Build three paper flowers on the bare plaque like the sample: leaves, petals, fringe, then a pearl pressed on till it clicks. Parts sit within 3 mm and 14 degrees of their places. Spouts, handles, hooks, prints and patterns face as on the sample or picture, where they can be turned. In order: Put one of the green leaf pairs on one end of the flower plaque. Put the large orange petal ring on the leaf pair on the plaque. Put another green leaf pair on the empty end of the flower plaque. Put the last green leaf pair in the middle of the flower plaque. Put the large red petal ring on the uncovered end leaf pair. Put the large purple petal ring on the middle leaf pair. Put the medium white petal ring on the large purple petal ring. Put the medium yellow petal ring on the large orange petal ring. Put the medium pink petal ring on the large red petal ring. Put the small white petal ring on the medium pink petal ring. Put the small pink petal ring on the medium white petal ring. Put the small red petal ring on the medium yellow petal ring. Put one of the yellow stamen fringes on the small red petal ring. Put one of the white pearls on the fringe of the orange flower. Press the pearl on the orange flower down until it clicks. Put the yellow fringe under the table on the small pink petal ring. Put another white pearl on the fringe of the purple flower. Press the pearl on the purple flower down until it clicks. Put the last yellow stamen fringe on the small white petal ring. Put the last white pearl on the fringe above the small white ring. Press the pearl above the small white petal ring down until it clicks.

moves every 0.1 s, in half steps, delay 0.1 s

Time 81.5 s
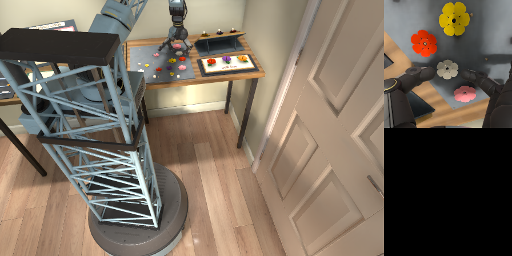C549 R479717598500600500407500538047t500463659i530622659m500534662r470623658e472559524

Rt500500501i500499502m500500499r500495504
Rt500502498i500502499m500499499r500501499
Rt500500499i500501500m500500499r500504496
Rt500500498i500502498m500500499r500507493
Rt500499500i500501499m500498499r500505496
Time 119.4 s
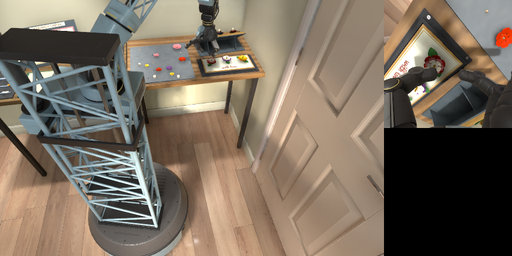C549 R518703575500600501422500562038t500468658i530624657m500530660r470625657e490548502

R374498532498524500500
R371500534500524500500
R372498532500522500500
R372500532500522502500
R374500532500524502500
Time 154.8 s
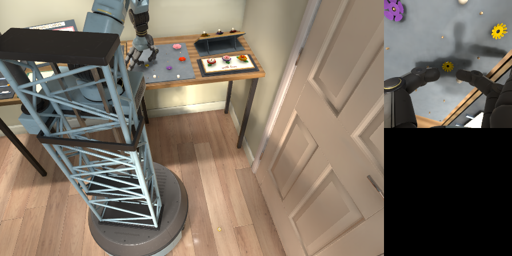C549 R432713566500600500420500441029t500473658i530625657m500525660r470624657e455541518

hold
hold
hold
hold
hold
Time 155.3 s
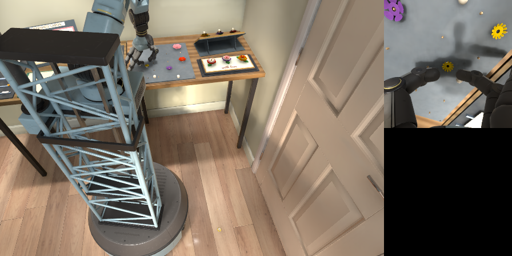C549 R432713566500600500420500441029t500473658i530625657m500525660r470624657e455541518

hold
hold
hold
hold
hold
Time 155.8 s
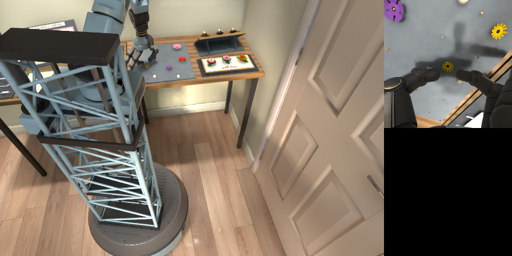C549 R432713566500600500420500441029t500473658i530625657m500525660r470624657e455541518

hold
hold
R498510500500498500500
R498520500
R498524500500498500500
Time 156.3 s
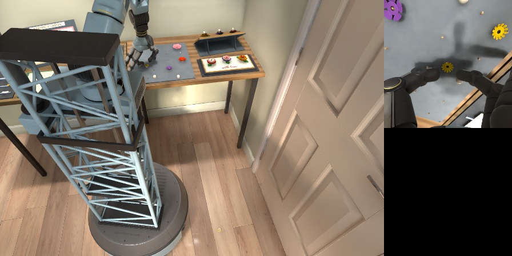C549 R432714566500600500420500440029t500473658i530625657m500525660r470624657e455542519

R498522500
R500516500
R500508500
R500504500
hold
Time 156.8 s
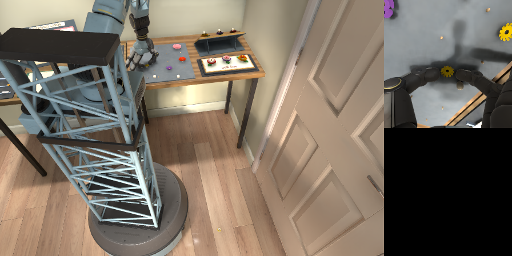C549 R431719566500600500420500439029t500473658i530625657m500525660r470624657e454545522

R500500500
hold
Rt500504500m500498499
Rt500507500m500495499
Rm500495500
Rm500495500
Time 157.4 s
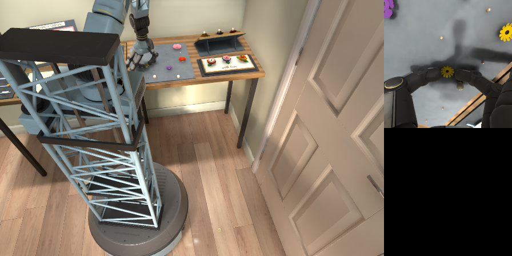C549 R431719566500600500420500439022t500477658i530625657m500523660r470624657e454545522

Rt500498500i500499501m500499500
Ri500497503r500497503
Ri500496503r500496504
R500500500t500501500i500497502m500499500r500495504
Rt500501500i500498501
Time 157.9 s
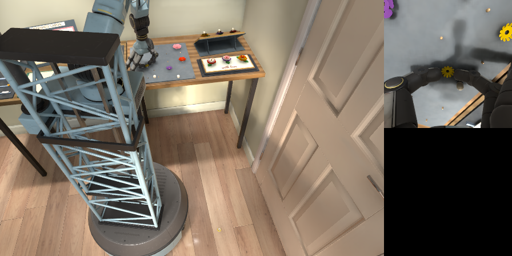C549 R431719566500600500420500439021t500476658i530621660m500521660r470622659e454545522

Ri500498502r500499501
Rt500501500r500499501
Ri500497502
Rr500499500
Rm500499500r500499500
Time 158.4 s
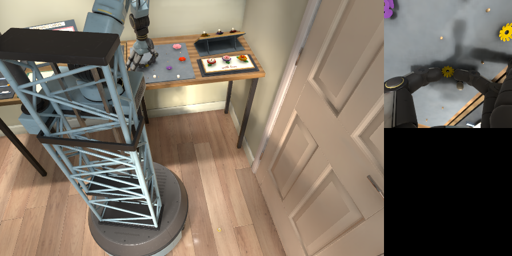C549 R431719566500600500420500439020t500477658i530618663m500521660r470618662e454545522

hold
R500498500m500498499
hold
hold
Rt500501500
